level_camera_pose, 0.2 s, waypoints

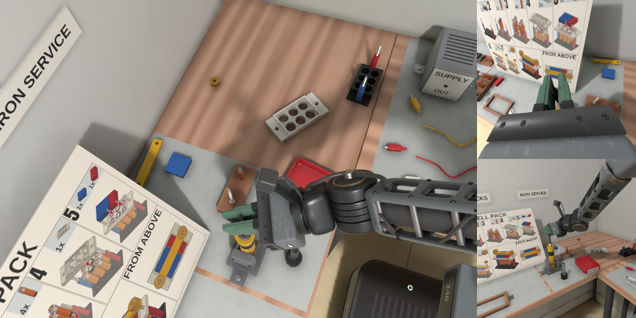R -54 595 161, -94 34 -5, -5 0 100, 10. Camera 828, -7 91 41, 100 8 0
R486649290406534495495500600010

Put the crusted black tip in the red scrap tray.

R486644290406534495495500600000
